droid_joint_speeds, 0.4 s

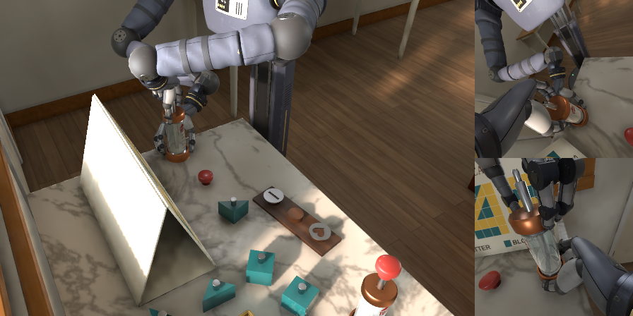R joints 55 9 -103 104 -7 -93 160, 477 94 18, 51 55 -67, 76 -64 5, 59, tips 14 10 124, 24 84 125, 6 84 125, -10 43 56, -22 42 51. L joints 95 28 -104 81 133 -85 -102, 479 95 147, 1 0 -100, 85 53 1, 52, tips 16 -13 124, 24 -81 125, 6 -79 125, -10 -43 56, -22 -42 51. Torso joints 736. Base. Camera 1091 816 787, -59 -48 -65, -63 77 0

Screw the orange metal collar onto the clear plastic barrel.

[-0.01, 0.00, -0.01, -0.03, -0.01, 0.02, 0.02, 0.54, 0.000, 0.000, 0.000, 0.000, 0.000, 0.000, 0.000, 0.000, 0.000, 0.000, 0.000, 0.000, 0.000, 0.000, 0.000, -0.02, -0.49, -0.02, -0.22, -0.50, -0.85, -1.51, 0.62, -0.003, 0.001, 0.000, 0.000, 0.000, 0.000, 0.000, 0.000, 0.000, 0.000, 0.000, 0.000, 0.000, 0.000, 0.000, 0.012, 0.000, 0.000, 0.000]
